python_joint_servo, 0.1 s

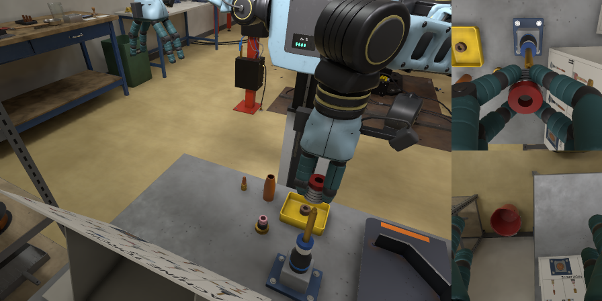R joints 6 108 12 117 -66 98 120, 366 -372 347, 0 0 -100, 0 100 0, 112, tips 19 -66 131, 19 66 131, -19 66 131, -19 -66 131. L joints 90 17 -77 58 -97 102 41, 589 117 268, 0 0 -100, 100 1 0, 6, tips 19 10 131, 19 -13 131, -19 -12 131, -19 11 131. Torso joints 787. Base. Camera 914 136 554, -71 -39 -59, -48 88 0
right.servo_j([0.108, 1.879, 0.210, 2.040, -1.149, 1.703, 2.087])
right.gripper.move(0.112)
right.move_thumb(0.019, -0.066, 0.131)
right.move_index(0.019, 0.066, 0.131)
right.move_middle(-0.019, 0.066, 0.131)
right.move_ring(-0.019, -0.066, 0.131)
left.servo_j([1.575, 0.294, -1.336, 1.006, -1.694, 1.774, 0.713])
left.gripper.move(0.006)
left.move_thumb(0.019, 0.010, 0.131)
left.move_index(0.019, -0.013, 0.131)
left.move_middle(-0.019, -0.012, 0.131)
left.move_ring(-0.019, 0.011, 0.131)
torso.move(0.787)
base.move(0.000, 0.000, 0.000)

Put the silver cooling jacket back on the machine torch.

right.servo_j([0.110, 1.877, 0.209, 2.040, -1.150, 1.705, 2.087])
left.servo_j([1.559, 0.305, -1.344, 1.006, -1.703, 1.753, 0.700])
left.gripper.move(0.004)
left.move_thumb(0.018, 0.007, 0.130)
left.move_index(0.019, -0.013, 0.130)
left.move_middle(-0.019, -0.010, 0.131)
left.move_ring(-0.019, 0.011, 0.130)
